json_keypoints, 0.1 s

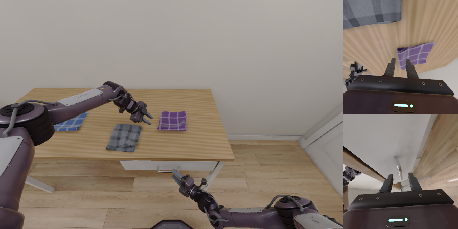R 410 -14 724, 67 72 -18, -26 0 -97, 43. L 649 128 917, 12 -52 -84, 95 -19 26, 29. Base. Head 0 45. Camera 137 0 1482, 70 0 -71, 0 -100 0
{"right": {"points": [329.4, -99.5, 745.4, 418.5, -13.6, 754.3, 402.3, -13.6, 693.6]}, "left": {"points": [634.3, 190.5, 1018.4, 672.4, 123.0, 923.5, 625.8, 132.3, 911.0]}, "base": [0.0, 0.0, 0.000], "head": [-0.002, 0.786]}

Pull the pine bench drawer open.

{"right": {"points": [342.3, -83.4, 744.7, 431.0, 2.5, 752.1, 415.6, 2.6, 694.3]}, "left": {"points": [634.6, 190.8, 1018.2, 672.6, 123.4, 923.3, 626.1, 132.7, 910.7]}, "base": [0.1, -0.1, 0.000], "head": [-0.001, 0.786]}
